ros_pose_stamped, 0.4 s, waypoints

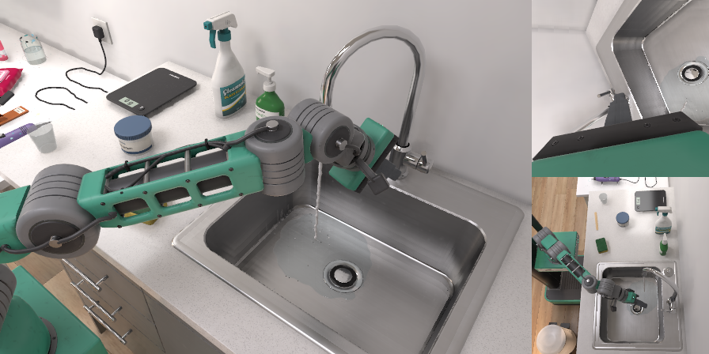R 672 -422 136, 70 -20 -69, -66 19 -73, 0. Camera 59 -623 677, 58 47 -67, 62 -79 -2
pose: {position: {x: 0.6724, y: -0.4222, z: 0.1357}, orientation: {x: -0.550, y: 0.735, z: -0.317, w: 0.239}}
gripper: {position: 0.0000}

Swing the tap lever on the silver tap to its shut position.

pose: {position: {x: 0.7067, y: -0.4255, z: 0.1256}, orientation: {x: -0.524, y: 0.749, z: -0.331, w: 0.234}}
gripper: {position: 0.0009}
